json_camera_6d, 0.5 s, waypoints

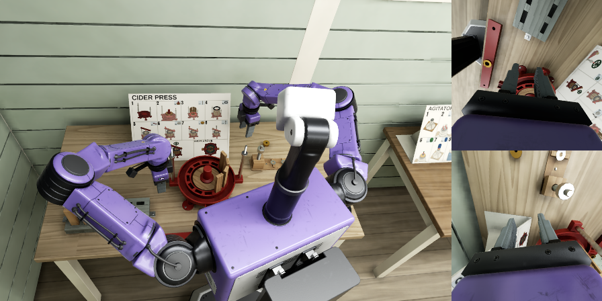R 86 -88 1413, -9 62 78, 43 73 -53, 45. L -232 120 1168, -9 62 78, -34 -75 56, 34. Base. Camera 1198, 9 -62 -78
{"right": {"position": [0.086, -0.088, 1.413], "rotation": [0.898, -0.287, 0.334, 0.431, 0.729, -0.532], "gripper": 0.045}, "left": {"position": [-0.232, 0.120, 1.168], "rotation": [-0.936, 0.216, -0.279, -0.341, -0.754, 0.562], "gripper": 0.034}, "base": [0.000, 0.000, 0.000]}

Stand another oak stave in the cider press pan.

{"right": {"position": [0.086, -0.088, 1.413], "rotation": [0.898, -0.287, 0.334, 0.431, 0.729, -0.532], "gripper": 0.045}, "left": {"position": [-0.407, 0.133, 1.187], "rotation": [-0.988, 0.036, -0.151, -0.122, -0.781, 0.612], "gripper": 0.035}, "base": [0.000, 0.000, 0.000]}
